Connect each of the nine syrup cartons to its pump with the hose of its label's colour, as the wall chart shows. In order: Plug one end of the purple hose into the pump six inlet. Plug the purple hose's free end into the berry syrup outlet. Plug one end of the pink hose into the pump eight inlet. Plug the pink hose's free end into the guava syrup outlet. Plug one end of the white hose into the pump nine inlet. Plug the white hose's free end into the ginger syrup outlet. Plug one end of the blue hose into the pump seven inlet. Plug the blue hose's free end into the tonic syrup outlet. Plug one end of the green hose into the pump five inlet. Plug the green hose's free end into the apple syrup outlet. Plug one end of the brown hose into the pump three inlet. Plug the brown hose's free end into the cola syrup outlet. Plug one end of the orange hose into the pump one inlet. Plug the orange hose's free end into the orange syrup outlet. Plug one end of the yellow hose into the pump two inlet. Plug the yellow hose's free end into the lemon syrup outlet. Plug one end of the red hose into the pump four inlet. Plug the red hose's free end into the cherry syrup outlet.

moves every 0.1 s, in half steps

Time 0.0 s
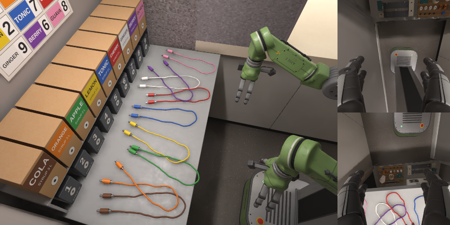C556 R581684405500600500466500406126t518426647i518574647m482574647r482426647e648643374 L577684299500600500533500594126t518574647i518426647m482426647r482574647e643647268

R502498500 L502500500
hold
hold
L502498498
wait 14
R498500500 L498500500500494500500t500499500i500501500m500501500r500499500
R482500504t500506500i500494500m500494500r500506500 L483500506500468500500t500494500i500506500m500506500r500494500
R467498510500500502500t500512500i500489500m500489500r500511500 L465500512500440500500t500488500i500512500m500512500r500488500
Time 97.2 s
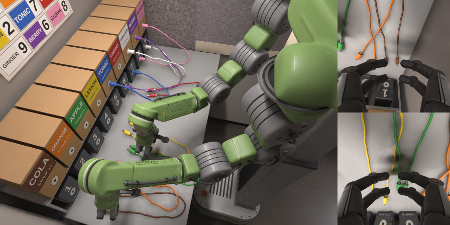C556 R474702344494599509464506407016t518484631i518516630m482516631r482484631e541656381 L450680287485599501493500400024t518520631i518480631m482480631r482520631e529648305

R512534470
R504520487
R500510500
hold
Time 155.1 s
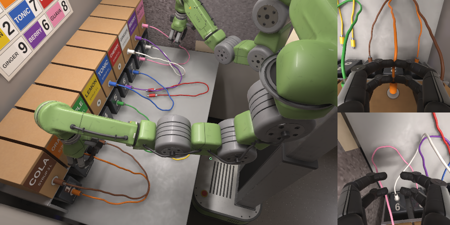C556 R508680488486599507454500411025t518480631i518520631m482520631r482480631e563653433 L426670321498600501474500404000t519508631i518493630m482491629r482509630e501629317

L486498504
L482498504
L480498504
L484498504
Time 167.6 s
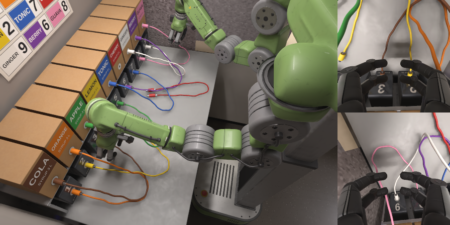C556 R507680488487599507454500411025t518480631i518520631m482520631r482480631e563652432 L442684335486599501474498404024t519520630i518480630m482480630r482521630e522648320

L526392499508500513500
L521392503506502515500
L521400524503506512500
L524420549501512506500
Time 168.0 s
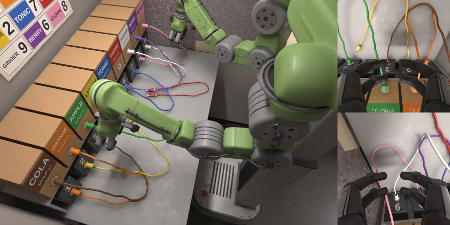C556 R508680488487599507454500411025t518480631i518520631m482520631r482480631e563652432 L447662337476597506472499404024t519520630i518480630m482480631r482521630e527641320

L527466573500518500500
L529512587500522496500
L528550581499524490500
L527574567496524484500
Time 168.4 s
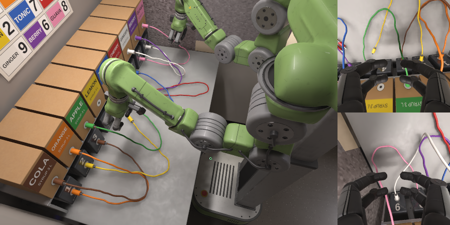C556 R507680488487599507454500411025t518480631i518520631m482520631r482480631e563652432 L453662354479597508458499409024t519520630i518480630m482480631r482521630e528640325

L525590551494524483500
L523596541492524485500
L520600532495522489500
L515602524497522492500
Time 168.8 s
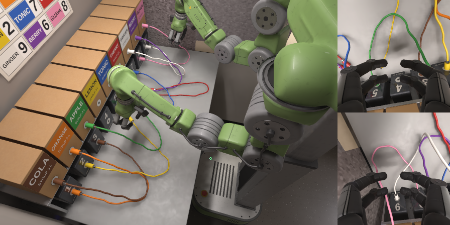C556 R507680488487599507454500411025t518480631i518520631m482520631r482480631e563652432 L458683364492600505442499418024t519520630i518480630m482480631r482521630e527647329

L515600522500522496500
L515592526500522500500
L516570528500518502500
L513544525502512502500
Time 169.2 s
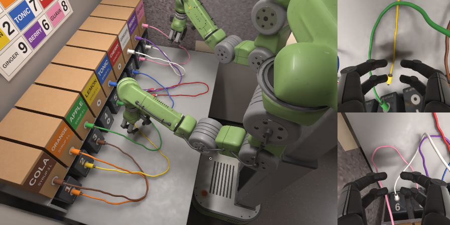C556 R507680488487599507454500411025t518480631i518520631m482520631r482480631e563652432 L460701370495600504431500427024t519520630i518480630m482480631r482521630e529656330

L508522515
L501510506
hold
L500500498500500500500
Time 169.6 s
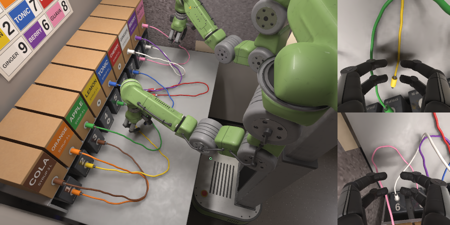C556 R507680488487599507454500411025t518480631i518520631m482520631r482480631e563652432 L461706373495600505429500430024t519520630i518480630m482480631r482521630e530657331

hold
hold
L485504512500508500500
L469514524500514502500
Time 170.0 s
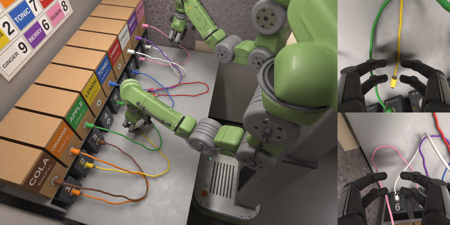C556 R508680488486599507454500411025t518480631i518520631m482520631r482480631e563652432 L460706374495600505427500432024t519520630i518480630m482480631r482521630e528657331

L461526529502516502500
L463534529502516500500
L476534517
L493528505500504502500t500498500i500503500m500503500r500497500
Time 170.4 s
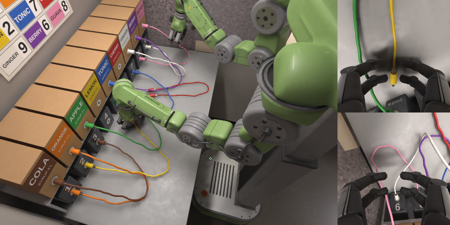C556 R507680488487599507454500411025t518480631i518520631m482520631r482480631e563652432 L452713380496600505421500439024t519520630i518480630m482480631r482521630e521656336

L502518500t500496500i500505500m500505500r500495500
Lt500496500
L502500498t500496500i500505500m500505500r500495500
L500500498t500497500i500505500m500505500r500495500
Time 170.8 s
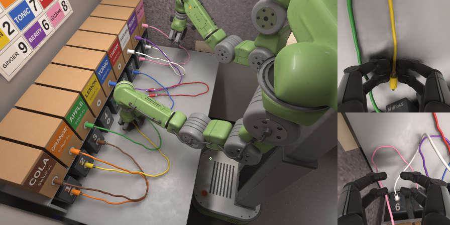C556 R508680488486599507454500411025t518480631i518520631m482520631r482480631e563652432 L453715380495600506420500440015t519516631i518485630m482485631r482516631e521657336

Lt500497500i500505500m500501500r500499500
Lt500497500i500505500m500499500r500501500
Lt500496500i500505500
Lt500496500i500505500
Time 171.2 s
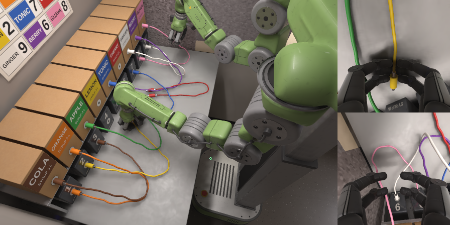C556 R507680488487599507454500411025t518480631i518520631m482520631r482480631e563652432 L452716380495600506420500440006t519512631i518490630m482484631r482516631e521657336

Lt500496500i500505500
Lt500496500i500505500
Lt500496500i500506500
Lt500500499i500502499m500501500r500499500
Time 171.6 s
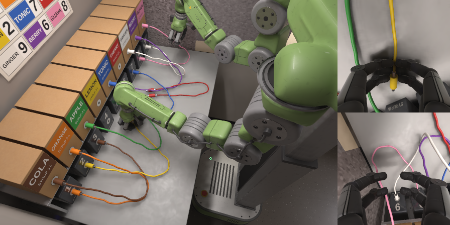C556 R507680488487599507454500411025t518480631i518520631m482520631r482480631e563652432 L452716380495600506420500440002t519510632i518492632m482484631r482517631e521657336

Lt500492494i500513492m500512494r500488494
Lt500485488i500523482m500523486r500477486
Lt500480484i500529475m500528479r500471479
Lr500473480
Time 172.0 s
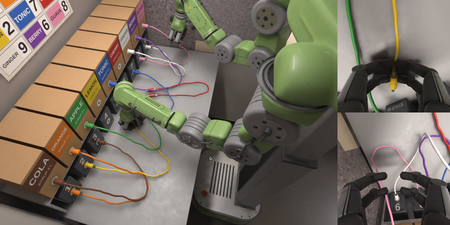C556 R507680488487599507454500411025t518480631i518520631m482520631r482480631e563652432 L452716380495600506420500440000t519510631i518494631m482487630r482514630e521657336

L502488498i500527476
L502460498i500527477
L501432496502496500500
L503414492502488500500
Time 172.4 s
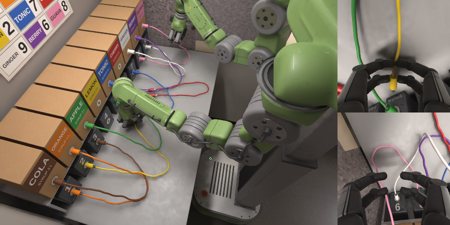C556 R507680488487599507454500411025t518480631i518520631m482520631r482480631e563652432 L452710380495600506420500439000t519510630i518495630m482487630r482513629e521655336

L502406486500478500500
L502402482498468498500
L501402478498456498500
L501406472500446498500
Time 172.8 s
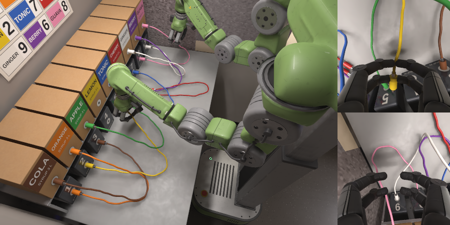C556 R507680488487599507454500411025t518480631i518520631m482520631r482480631e563652432 L452688377493600505437499422000t519510630i518495630m482487630r482513629e520648336

L492410471500442498500
L473420477500446498500e467440506
Re496504502 L458438489500458498500e457440511
L458468499500476498500e459458513
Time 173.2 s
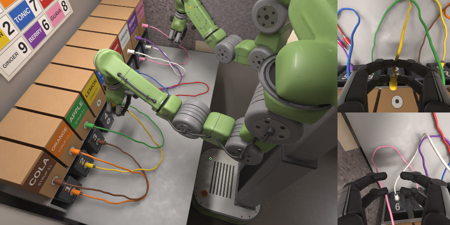C556 R508680488486599507454500411025t518480631i518520631m482520631r482480631e563652432 L448672373493600503468500405000t519510630i518495630m482487630r482513629e515637337

L466494504
L480498502
L494498499
hold
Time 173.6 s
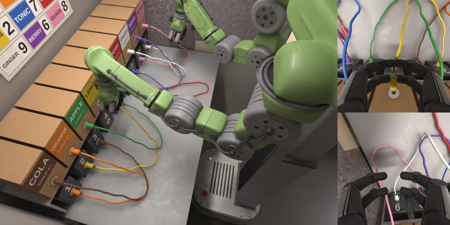C556 R507680488487599507454500411025t518480631i518520631m482520631r482480631e563652432 L442670374494600502474500403000t519510630i518495630m482487630r482513629e510634338

hold
L502498498
hold
L500500498500500498500
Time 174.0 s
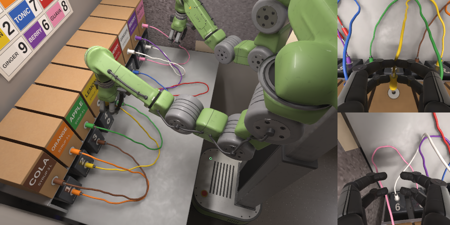C556 R508680488487599507454500411025t518480631i518520631m482520631r482480631e563652432 L442670373493600502474500404000t519510630i518495630m482487630r482513629e510634338

L498500496497500494500
L496500497497498490500
L494498497
L494498499
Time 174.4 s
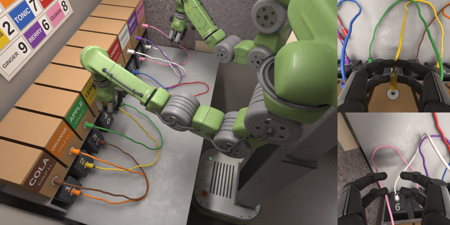C556 R507680488487599507454500411025t518480631i518520631m482520631r482480631e563652432 L441671373498600500475500403000t519510630i518495630m482487630r482513629e507631339

L494498501
L492498501
L492498499
L490498499
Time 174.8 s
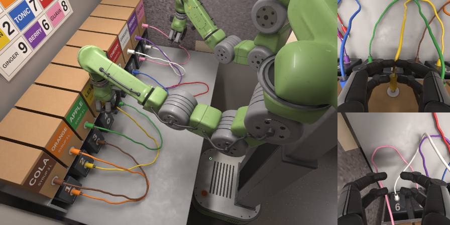C556 R507680488487599507454500411025t518480631i518520631m482520631r482480631e563652432 L439671374498600500474500403000t519510630i518495630m482487630r482513629e506631340

L490498501
L486498502
L484498502
L484496502
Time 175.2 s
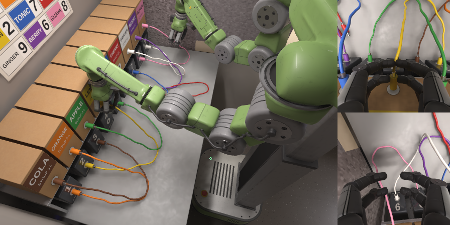C556 R508680488486599507454500411025t518480631i518520631m482520631r482480631e563652432 L437671375499600500475500403000t519510630i518495630m482487630r482514629e504630341

L482498500
L478498503
hold
L490498499m500527481
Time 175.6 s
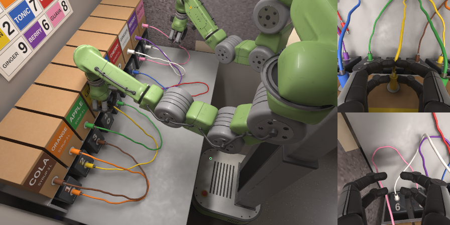C556 R508680488486599507454500411025t518480631i518520631m482520631r482480631e563652433 L435671375498600501475500403000t519510630i518495630m482487629r482514629e502630341

L498498496
L503498496
L504498498
L504498498
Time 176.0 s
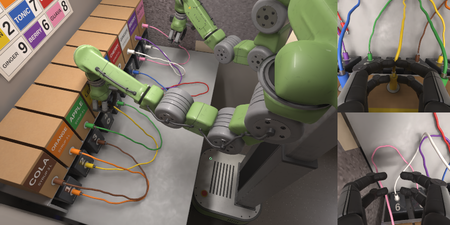C556 R507680488487599507454500411025t518480631i518520631m482520631r482480631e563652433 L436671375498600500475500403000t519510630i518495630m482487630r482514629e503630341

hold
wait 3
L503498496
hold
hold
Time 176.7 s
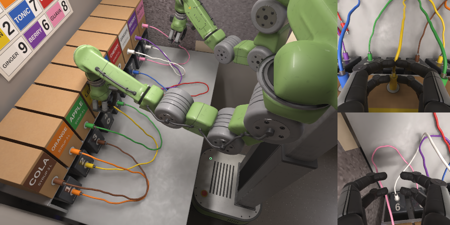C556 R507680488487599507454500411025t518480631i518520631m482520631r482480631e563652432 L436671375498600500474500403000t519510630i518495630m482487630r482513629e503630341

L505498495t499481486i500526478m500527481r500474482
Lt500488491i500516486m500519488r500482488
Lt500501497i500499496m500504497r500496497
L509496495t500509500i500487500m500494501r500506501
L525478491t500511500i500485500m500493500r500507501
L545462486502498500500t500510501i500485501m500493501r500507501
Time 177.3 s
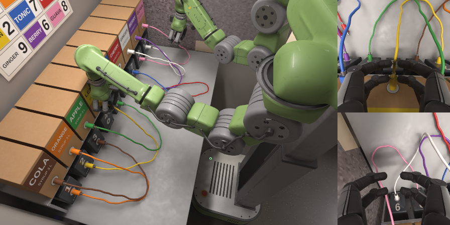C556 R507680488487599507454500411025t518480631i518520631m482520631r482480631e563652432 L438669374498600500475500403015t518517630i518486630m482483630r482517630e505630340

L571468485502494500500t500504501i500493501m500496501r500504501
L592486491504492500500i500498501m500499501
L593506515504492501500t500499500r500499500
L584522544502490502500i500501500m500501500r500499500
